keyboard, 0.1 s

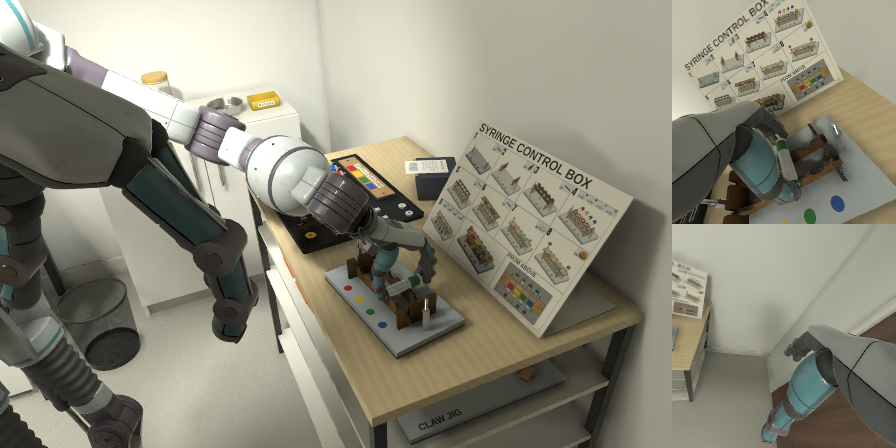R -145 195 240, 0 100 0, 99 0 -14, 119, tips 21 -14 152, 30 130 154, 6 130 155. L 88 668 801, 3 100 1, -87 3 -49, 81, tips 21 -7 153, 34 -108 155, 9 -108 155. Base. Camera 729, -4 54 84, 100 7 0

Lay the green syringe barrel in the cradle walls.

L> x15 thumb 0 4 0 index 0 -3 0 middle 0 -3 -1
